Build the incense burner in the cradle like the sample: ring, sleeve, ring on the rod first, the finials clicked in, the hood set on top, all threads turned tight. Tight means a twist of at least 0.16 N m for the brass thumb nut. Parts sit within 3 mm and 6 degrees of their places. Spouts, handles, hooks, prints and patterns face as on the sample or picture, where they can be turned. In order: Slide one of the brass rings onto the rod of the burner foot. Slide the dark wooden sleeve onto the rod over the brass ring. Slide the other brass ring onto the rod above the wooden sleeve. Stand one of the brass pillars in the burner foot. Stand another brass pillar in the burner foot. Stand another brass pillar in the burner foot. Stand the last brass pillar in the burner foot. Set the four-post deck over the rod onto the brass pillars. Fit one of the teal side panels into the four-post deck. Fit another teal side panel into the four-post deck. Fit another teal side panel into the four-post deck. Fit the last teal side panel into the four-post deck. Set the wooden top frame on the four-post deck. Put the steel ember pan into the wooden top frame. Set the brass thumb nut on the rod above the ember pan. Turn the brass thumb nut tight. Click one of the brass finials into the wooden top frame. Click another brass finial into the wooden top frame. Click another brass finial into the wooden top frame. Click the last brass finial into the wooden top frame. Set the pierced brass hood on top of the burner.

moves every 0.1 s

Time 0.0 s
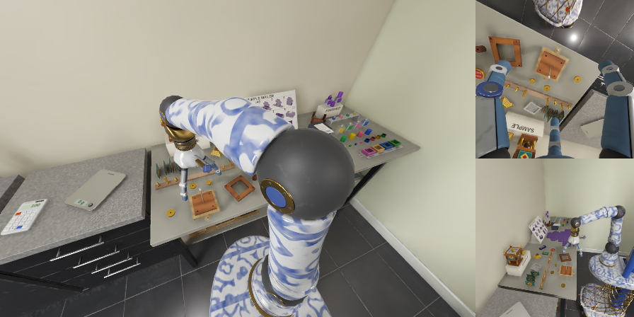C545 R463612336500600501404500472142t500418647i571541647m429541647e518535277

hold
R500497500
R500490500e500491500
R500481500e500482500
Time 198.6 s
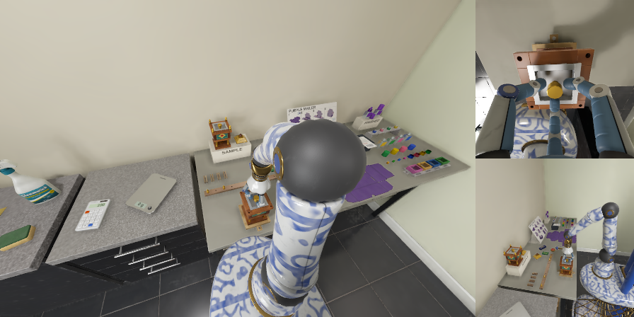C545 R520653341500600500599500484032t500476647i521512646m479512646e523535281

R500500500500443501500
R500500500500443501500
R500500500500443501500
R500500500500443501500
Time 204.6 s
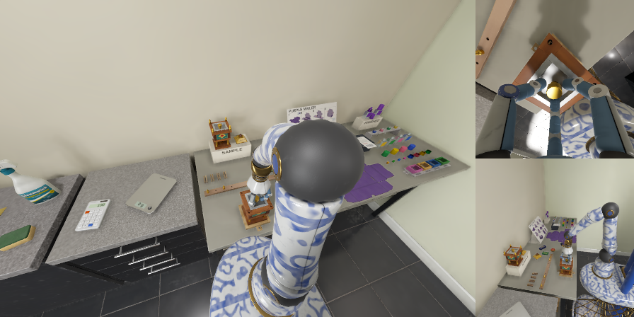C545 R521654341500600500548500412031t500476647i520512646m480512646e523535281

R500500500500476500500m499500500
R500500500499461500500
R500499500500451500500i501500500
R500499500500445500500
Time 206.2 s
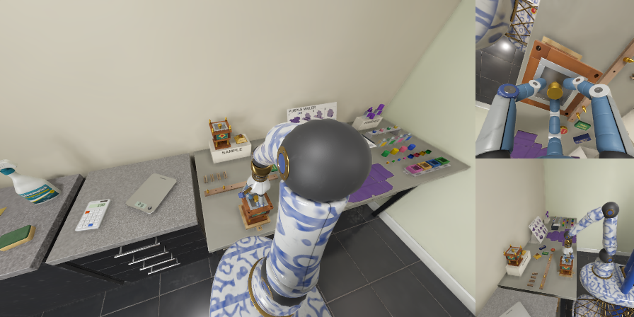C545 R520654341500600500469500595032t500476647i521512646m479512646e525535282

R500500500500443500500
R500500500500444500500
R500500500500443500500
R500500500500443500500
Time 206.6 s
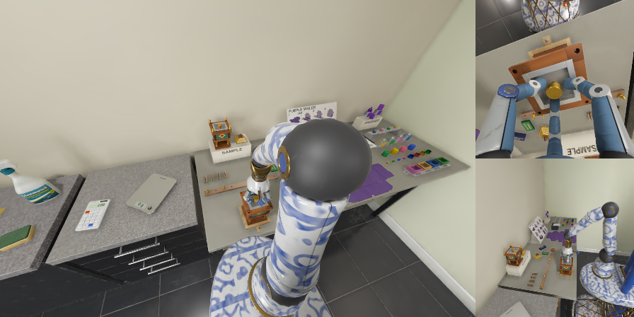C545 R520654341500600500409500542032t500476647i521512646m479512646e525535282

R500500500500443501500
R500500500500443501500
R500500500500443500500
R500500500500445500500t500506499i496498500m504498500
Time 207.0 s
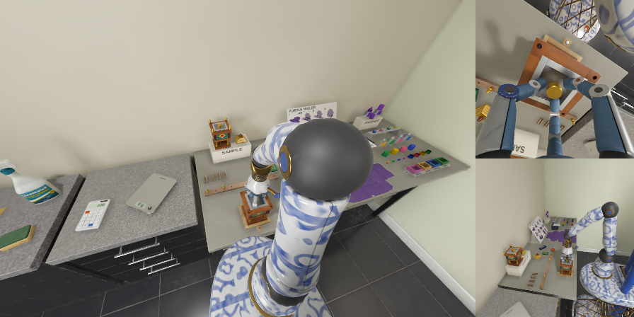C545 R520654341500600500408500462032t500476647i521512646m479512646e525535282

R500499500500447500500
R500499500500453500500t500506500
R500500500500462500500t500499500i496498500m504498500
R500500500500474501500i496498500m504498500
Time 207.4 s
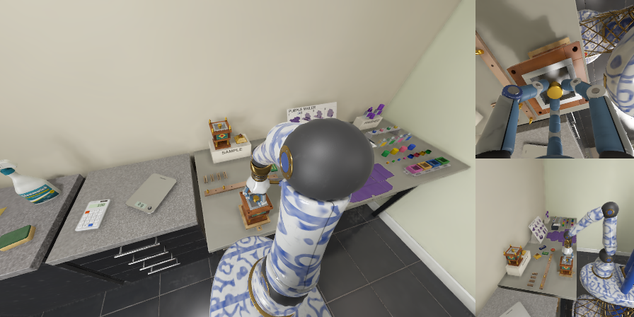C545 R520654341500600500451500413024t500481647i517510646m483510646e525535282

Ri496497500m504498500
R500500500500498500500t500507498i495496497m505497497
Rt500512496i489492493m512494493
Rt500516493i483490489m517491489
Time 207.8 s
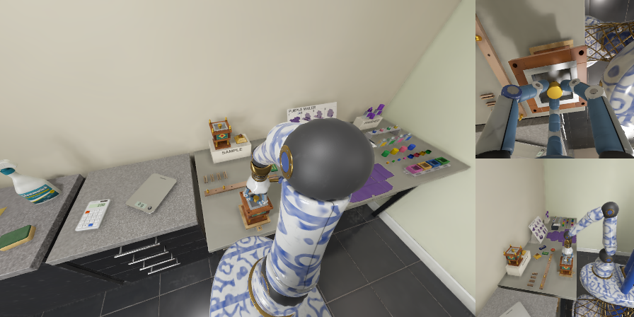C545 R520654341500600500461500408021t500482646i516510646m484509646e526535282

R500500500500508500500t500514494
R500499500500523500500m516491491
R500499500500539500500
R500499500500550499500
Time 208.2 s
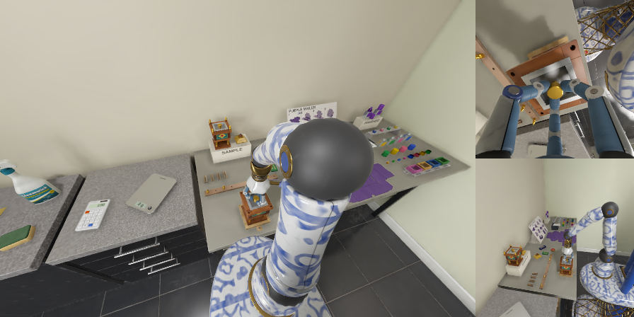C545 R520654341500600500435500424019t500482646i515510646m485509646e525535282

R500499500500555499500
R500500500500556500500
R500500500500557500500
R500499500500557500500
